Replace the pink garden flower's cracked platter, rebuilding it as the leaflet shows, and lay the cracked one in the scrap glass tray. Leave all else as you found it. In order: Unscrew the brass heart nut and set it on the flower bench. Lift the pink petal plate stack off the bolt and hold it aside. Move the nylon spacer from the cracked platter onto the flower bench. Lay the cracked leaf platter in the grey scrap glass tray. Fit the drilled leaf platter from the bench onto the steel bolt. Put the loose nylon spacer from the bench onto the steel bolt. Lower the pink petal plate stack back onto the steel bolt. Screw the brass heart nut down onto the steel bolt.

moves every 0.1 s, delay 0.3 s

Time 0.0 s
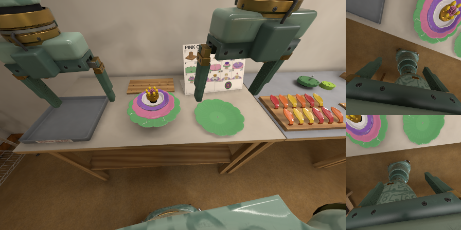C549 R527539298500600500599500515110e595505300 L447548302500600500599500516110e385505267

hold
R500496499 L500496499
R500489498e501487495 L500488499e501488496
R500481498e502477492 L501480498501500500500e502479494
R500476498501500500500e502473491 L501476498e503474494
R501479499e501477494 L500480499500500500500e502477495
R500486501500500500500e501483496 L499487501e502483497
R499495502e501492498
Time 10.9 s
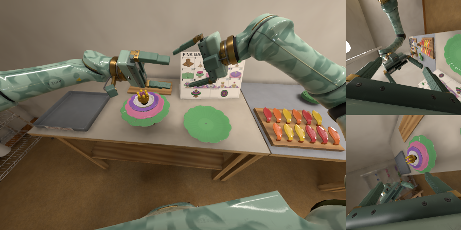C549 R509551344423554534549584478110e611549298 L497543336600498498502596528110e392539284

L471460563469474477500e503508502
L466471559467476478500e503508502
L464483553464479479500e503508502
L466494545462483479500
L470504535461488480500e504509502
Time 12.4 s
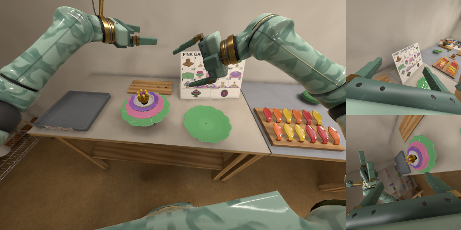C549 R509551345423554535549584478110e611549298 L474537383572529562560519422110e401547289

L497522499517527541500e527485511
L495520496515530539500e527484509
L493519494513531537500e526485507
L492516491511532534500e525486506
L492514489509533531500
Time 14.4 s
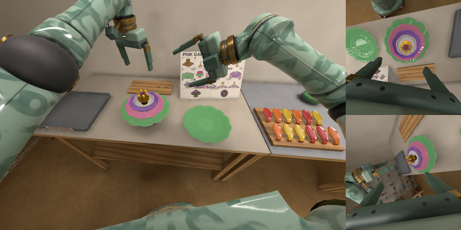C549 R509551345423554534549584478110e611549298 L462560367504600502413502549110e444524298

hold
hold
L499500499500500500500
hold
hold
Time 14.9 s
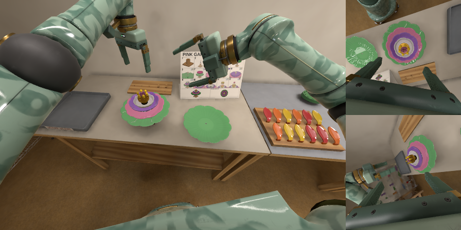C549 R509551345423554534549584478110e611549298 L461560366500600500417500556110e445523298

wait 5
L500499499
hold
L500499499
hold
hold
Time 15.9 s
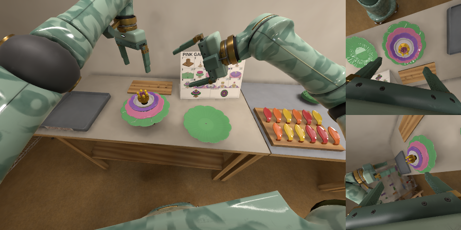C549 R509551345423554534549584478110e611549298 L461560366500600500417500556110e445524298

R498505500500500500460 L499505499500500500466
R495511501500500500460 L499512499
R490523503500500500460 L498524498
R486533505 L498533498
R483543505 L497543498
R481547506 L497547498
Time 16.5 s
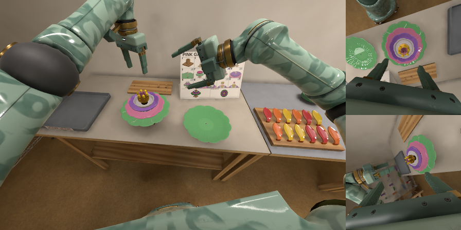C549 R507556345423554534549584478110e610552298 L461565366500600500417500556076e440529299

R480550506500501500460 L498546497
R480550507500501500460 L499542498
R481550507500501500471 L499535499
R481550507 L499529499
R482546506 L500523499
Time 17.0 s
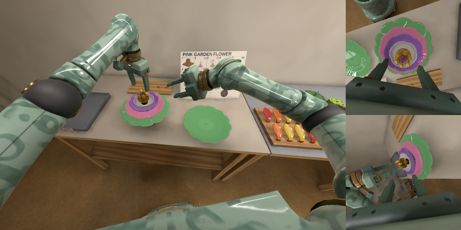C549 R498578348423554534549584478033e604563299 L460586365500600500417500556076e433544299

R484539505 L500519499
R489528503 L500513500
R494517502 L500507500
R498508500
L500500499
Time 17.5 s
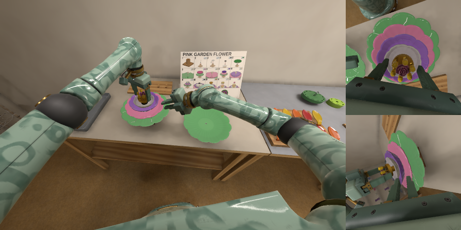C549 R489601351423554534549584478018e595576299 L459599364500600500418500557076e433552298

L500500499
R500499500
hold
hold
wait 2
L500499499500500500472
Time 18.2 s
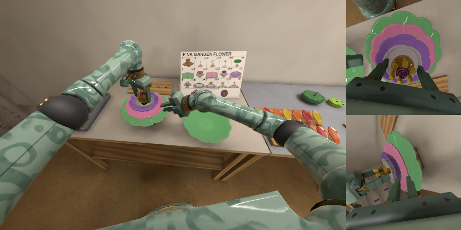C549 R488605352423554535549584478018e593579298 L459600364500600500418500557076e433553298

hold
hold
L500500500
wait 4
L500500500500486500500
L501502500500462499500
L501503500499445499500
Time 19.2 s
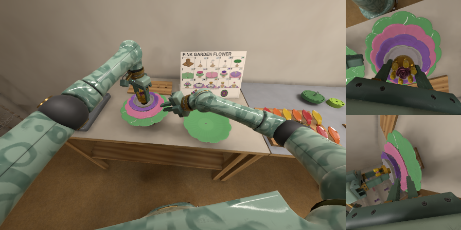C549 R488605352423554535549584478018e593579298 L459600365500600500418500557057e433553298

L501503500499438499500
L501503500499437499500
L500503500499437499500
L500503500499438499500
L500503500499437499500
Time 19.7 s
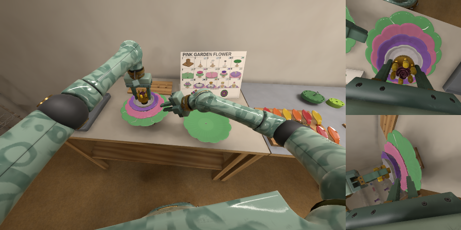C549 R488605352423554535549584478018e593579299 L460601365500600500400500493058e433553299

L500503500499437500500
L500503500499437500500
L499503499499437500500
L499503499499437499500
L499503499499437499500
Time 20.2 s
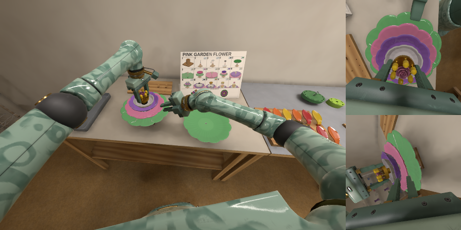C549 R488605352423554535549584478018e593579298 L460600365500600500463500407057e433552299

L500503499499437500500
L500503499498437500500
L500503499498437499500
L500502498499438499500e496495501
L500502498499437499500
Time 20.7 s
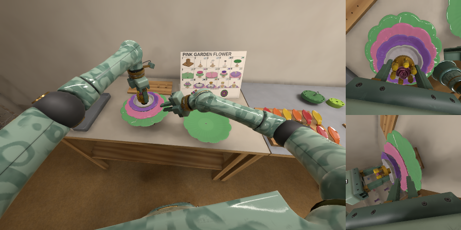C549 R488605352423554535549584478018e593579298 L460600365500600501576501434057e432550299

L500502498499437499500
L500502499499437499500
L500502499499438499500
L501502499499437499500
L501502499499437499500
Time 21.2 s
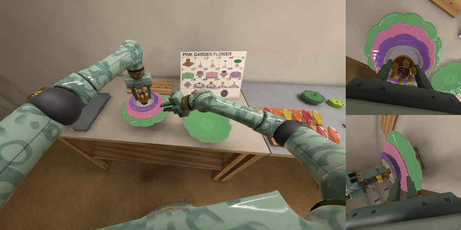C549 R488605352423554535549584478018e593579298 L460600365500600500596500529057e431548299

L501502499499437500500
L500502499499450500500
L500502499500474500500
hold
hold
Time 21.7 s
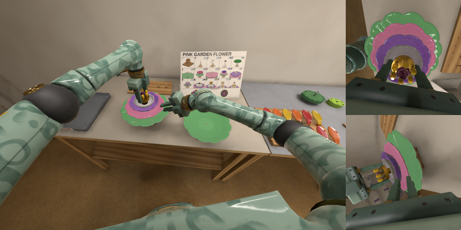C549 R488605352423554535549584478018e593579298 L460600365500600500516500599057e430546299

hold
L500500500
hold
hold
hold
L500500499501500500513
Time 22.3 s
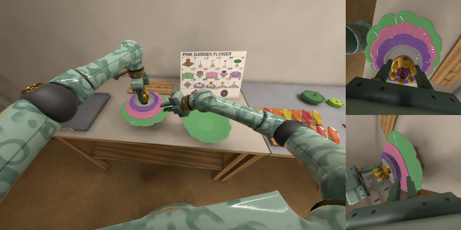C549 R488605352423554535549584478018e593579298 L460600365500600500493500600057e430546299

hold
L500500500500500500500
hold
L501499499500509500500
L500501499500532500500
L499502499500553500500
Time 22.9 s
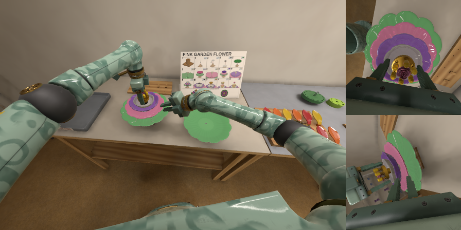C549 R488605352423554535549584478018e593579298 L460601365500600500493500600070e430546299

L500501499500561500500
L500500500501562500500
L500500500501563500500
L500500499501562500500
L501499499501562500500
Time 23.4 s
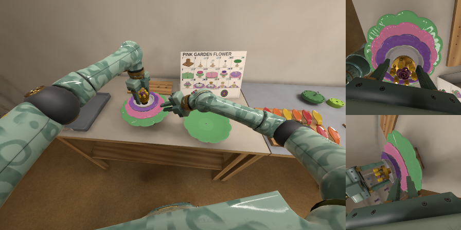C549 R488605352423554535549584478018e593579298 L460601365500600500553500585070e430548299

L500499500501562501500
L500500500501563501500
L500500499501563500500
L500499499501563500500e500501500
L500499500501562500500
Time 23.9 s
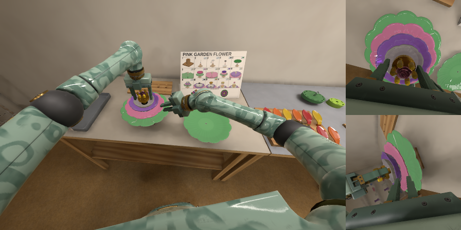C549 R488605352423554535549584478018e593579298 L460601365500600500599500490070e431550298

L500499500501562500500
L500500499501562500500
L500500499501562501500
L500500500501563501500
R500499499 L500499500501563500500
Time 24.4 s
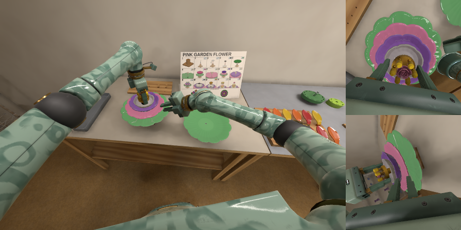C549 R488605352423554535549584478018e592579298 L460601365501600500523499403070e432552298

L500499500501562500500
L500499499501562500500
L500500499501562500500
L500500499501562500500e498500500
L500500500501562500500
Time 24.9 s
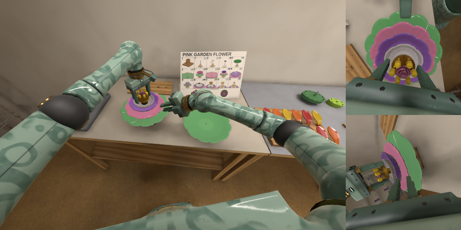C549 R488605352423554535549584478018e592579298 L459601365500600500430500429070e433553298

L500499500501563500500
L500499499501554500500
L500499499501530500500
hold
L500500500500501500500
